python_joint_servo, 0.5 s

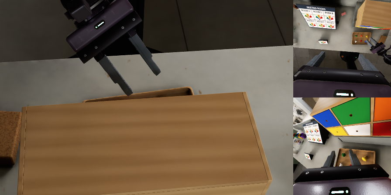R joints 97 24 -146 106 11 -26 -42, 517 -3 169, 54 55 -64, 35 -84 -42, 44. L joints 144 35 -131 93 -84 41 135, 499 245 484, 0 0 -100, 0 -100 0, 110. Torso joints 862. Camera 1000 -68 754, -60 10 -79, 11 99 4
right.servo_j([1.701, 0.425, -2.546, 1.842, 0.194, -0.453, -0.731])
right.gripper.move(0.044)
left.servo_j([2.508, 0.606, -2.292, 1.623, -1.461, 0.718, 2.348])
left.gripper.move(0.110)
torso.move(0.862)

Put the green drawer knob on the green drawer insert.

right.servo_j([1.450, 0.387, -2.348, 1.473, 0.036, 0.040, -1.487])
left.servo_j([2.516, 0.602, -2.298, 1.619, -1.462, 0.726, 2.343])
torso.move(0.859)
